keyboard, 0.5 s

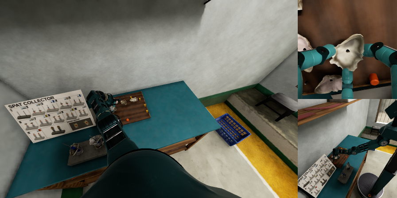R -316 696 480, -2 100 4, -48 2 -87, 41, tips 0 -29 152, 26 15 152, -24 14 152. Base. Camera 745, 0 77 64, 100 0 0

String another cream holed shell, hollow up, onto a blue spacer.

> r26 s1 x15
